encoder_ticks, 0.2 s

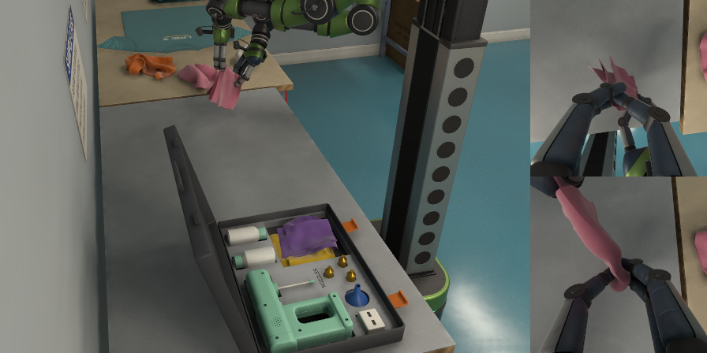R joints 28 -9 99 46 -90 42, 482 -302 119, 55 0 -84, 13 -99 8, 0, tips 0 -8 147, 12 6 147, -12 5 148. L joints -43 43 45 34 -67 109, 543 -269 195, 9 1 -100, -25 -97 -4, 0, tips 0 -1 142, 12 2 146, -12 -12 145. Torso joints 782. Base. Camera 757 1422 884, -18 -81 -56, -98 21 0
2362,1950,3175,2574,1024,2525,0,0,-8,147,12,6,147,-12,5,148,1562,2533,2558,2430,1283,3284,0,0,-1,142,12,2,146,-12,-12,145,782,0,0,2048

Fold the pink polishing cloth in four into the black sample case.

2361,1944,3183,2574,1023,2527,0,0,22,128,12,-17,135,-12,-18,135,1562,2533,2558,2430,1283,3284,0,0,-20,130,12,20,135,-12,0,139,782,0,0,2048
